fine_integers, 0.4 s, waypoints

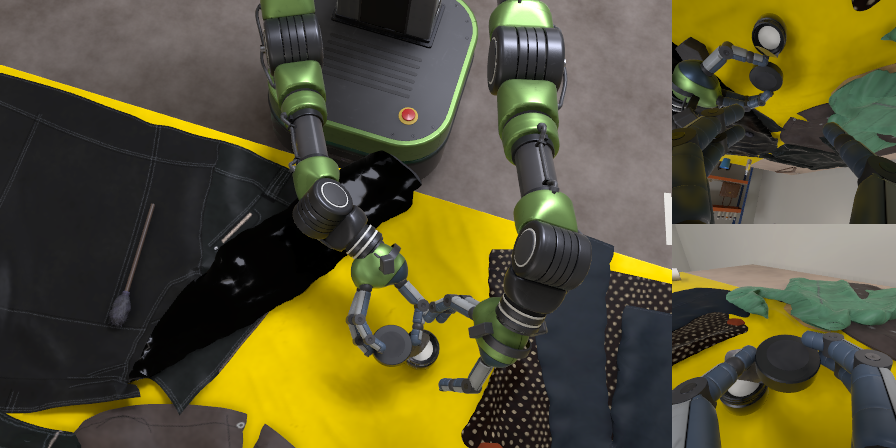R 842 263 84, 84 49 -23, 52 -84 15, 51, tips 0 -35 145, 12 25 145, -12 40 147. L 864 332 210, 17 -50 -85, 91 41 -5, 78, tips 0 48 146, 12 -47 147, -12 -47 147. Camera 1182 262 1398, -35 -10 -93, -31 95 1
84172,26284,8390,-21675,-7580,-17902,5091,0,-3514,14511,1152,2541,14511,-1152,4033,14693,86399,33239,20962,14291,22466,-4747,7836,0,4835,14606,1152,-4711,14679,-1152,-4711,14679

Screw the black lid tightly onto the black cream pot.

83063,28438,6744,-21683,-7582,-17900,3593,0,-2414,14311,1152,2441,14511,-1152,2533,14493,86396,33239,20954,14290,22469,-4747,7892,0,4863,14605,1152,-4747,14679,-1152,-4748,14679
